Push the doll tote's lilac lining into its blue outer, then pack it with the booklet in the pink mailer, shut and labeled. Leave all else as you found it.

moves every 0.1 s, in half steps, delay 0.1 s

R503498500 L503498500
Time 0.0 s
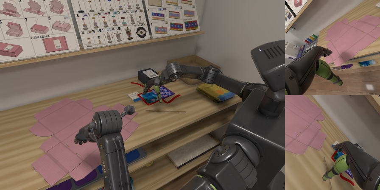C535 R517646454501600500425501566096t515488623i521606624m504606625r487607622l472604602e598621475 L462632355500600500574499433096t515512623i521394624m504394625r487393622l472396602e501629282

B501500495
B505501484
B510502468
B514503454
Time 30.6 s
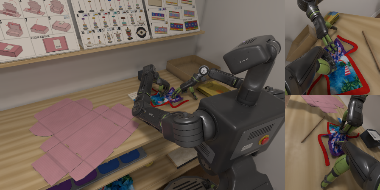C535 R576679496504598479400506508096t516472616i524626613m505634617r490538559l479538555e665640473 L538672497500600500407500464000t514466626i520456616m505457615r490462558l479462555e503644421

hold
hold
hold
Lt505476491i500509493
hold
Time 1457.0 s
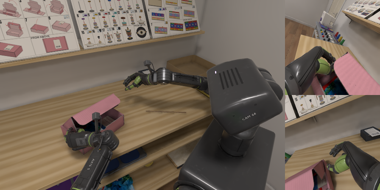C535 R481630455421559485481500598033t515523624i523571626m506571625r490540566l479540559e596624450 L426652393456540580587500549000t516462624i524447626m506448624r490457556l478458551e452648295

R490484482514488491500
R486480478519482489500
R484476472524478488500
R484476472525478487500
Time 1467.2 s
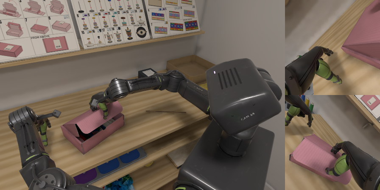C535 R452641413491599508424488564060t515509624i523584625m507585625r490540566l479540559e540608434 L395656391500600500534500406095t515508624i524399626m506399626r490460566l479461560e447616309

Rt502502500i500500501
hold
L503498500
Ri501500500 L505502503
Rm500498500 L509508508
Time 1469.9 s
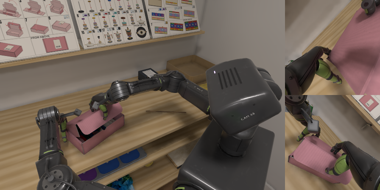C535 R452643413487598511425483564060t514509625i524584625m506583625r490540566l479540559e540609434 L409665404500600500534500406095t515508624i523398625m506399626r490460566l479461560e449620313

R491520505506500508500t502506499i499496500m500497500r500500498l500500499e500506500
R493514504505500506500r500500497l500500498e500506500 Li502503501
R494510502t503508500i500497500m500496500r500500497l500500497e500508500 L504498499
Rr500500497e500506500 Li502505502
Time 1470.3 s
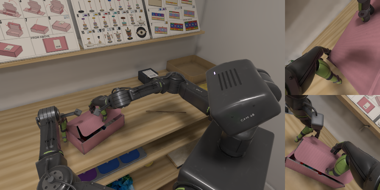C535 R450646414481597517426474562058t514509624i523581625m506582625r490540564l479540558e541610435 L409665404500600501534500406096t515508624i523395625m506399626r490460566l479461560e448621312

Rr500500497l500500498 Li502505502
Rt502506500m500499500l500501498
Rt502504500i500501500r500501498 Li502507502
Rt502503500m500500501
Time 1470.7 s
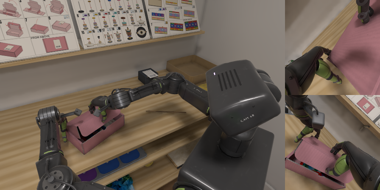C535 R449647414480596517426474562056t514509624i524580625m506580624r490540561l478540555e541611435 L409665404500600501534500406096t515508624i523397625m506399626r490460566l479461560e448621313

Rt502502500r500501501l501500500
Rm500501500l501499501
Rt502502500r500500502l501499502 Li502502500
Rr500500502 Li502501499
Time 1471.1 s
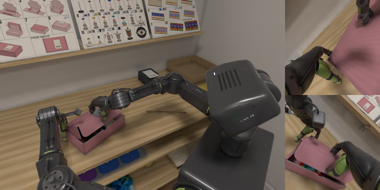C535 R449647414480597517426474562058t514508624i524581625m506581625r490541561l479540555e541611435 L409665404500600501534501406093t515508624i524401626m506399626r490460566l479461560e448621313

R500502500503500503500 Li502500499
R500506500r500500502l500500501 Li502498498
R500510500504502507500t502502500l500500501 Li502496497
R503514500505502509500 Li502494497
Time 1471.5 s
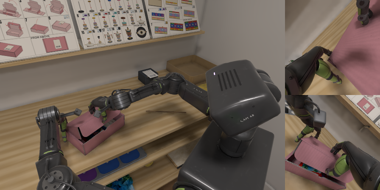C535 R449648414479596518426473562059t514507624i524581625m506581625r490541563l479540557e541611435 L409665404500600501534501406093t515508624i524402627m506399626r490460566l479461560e448621312

R504516499508500509500i500501500m500500501l500500501 Li502494496
R506516498508500509500t501502501 Li500497499
R507516496509502511500 Li498501501
R507514496508502509500 Li498503502
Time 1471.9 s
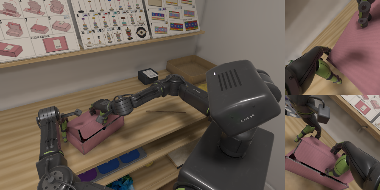C535 R449651413473594522428465560061t515506624i524582625m506582625r490541564l479540558e541614435 L409666404500600500534500406096t515508624i526395623m506399626r490460566l479461560e448621312

R506510498505500506500t500503500
R504506499504500505500t500504500i500499500m500498499
Rt500506500i500497500m500496499r500500499l500500499 Li499503501
Rt499505500m500496499r500500498l500500498 Li499503502
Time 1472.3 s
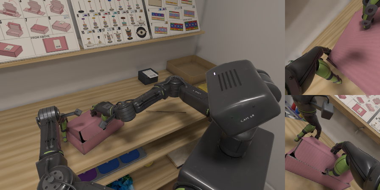C535 R450652413468591527430459559061t515507624i524583625m506584626r490541564l479540558e542616436 L409665404500600500534500406096t515508624i524396624m506399626r490460566l479461560e448621313

Rt499504500i500498500m500497500
R501504502t499503500 Li500504502
hold
R501506502t500502500i500499500m500498500r500500501 Li500506502
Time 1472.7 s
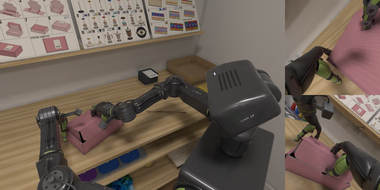C535 R450652413468591527431458559061t514507624i524583625m506583625r490541562l478540556e542616436 L409665404500600501534501406096t515508624i523397625m506399626r490460566l479461560e448621313

R503508500l501500501
R503510500501500502500 Li501505501
R503514500r500500501
R504514499l500500501
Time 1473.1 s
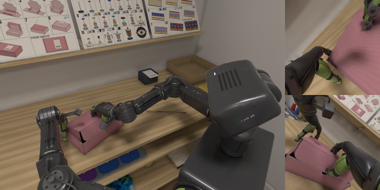C535 R450653412467590527431457558062t514507624i524583625m506584625r490541563l479540557e542617436 L409665404500600501534501406094t515508624i523399626m506399626r490460566l479461560e448621313

Rt500504500i500497500m500496500
R503514500t500505500i499496500m500495499r500500499l500500499 Li501502501
Rt500506500i499495500m500494499r500500498l500500498
Rt500505500i500496500r500500497
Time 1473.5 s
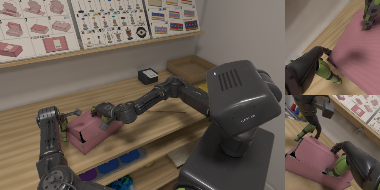C535 R451653412467590528431457558062t514508624i524584625m506585625r490541563l479540557e542617436 L409665404500600500534500406095t515508624i524398625m506399626r490460566l479461560e448621313

Ri500496500m500494500l500501498 Li500504501
Rt500504500
R501510502 L504500499
R500506503499500496500t500503500m500495500l501500500 L506500498i500503500
R497502505498500494500r500500501l501499501
